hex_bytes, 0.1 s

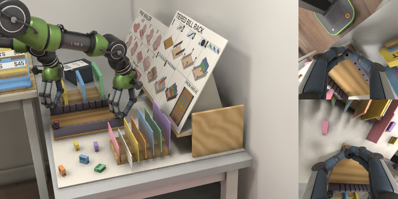R -125 627 1303, -16 97 -16, -69 -23 -69, 13, tips 0 -15 144, 12 14 146, -12 15 146. L -385 630 1411, -10 97 -20, 41 23 88, 13, tips 0 16 144, 12 -15 147, -12 -14 146. Base. Camera 691, -2 41 91, 100 5 0

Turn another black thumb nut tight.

8087FF7FD800800800FFF8007AF83480083581680083981E800800800800800800FFF80083681D8007CB8158007D280E800800800
